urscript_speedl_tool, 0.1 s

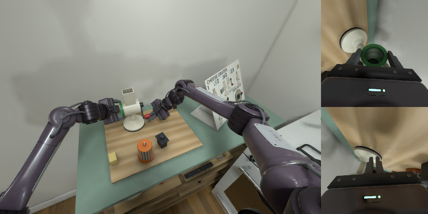R -68 542 507, -71 69 -9, 47 38 -79, 7. L -209 454 489, 24 62 75, -27 -70 66, 78. Base. Camera 597, 0 66 75, 100 0 0

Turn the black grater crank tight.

speedl(in_tool([-0.194, 0.029, -0.154, -0.16, -0.51, -0.03]), a=5) # right
rq_move(235) # right
speedl(in_tool([0.000, 0.000, 0.000, 0.00, 0.00, 0.00]), a=5) # left
rq_move(98) # left
set_base([0.000, 0.000, 0.00])
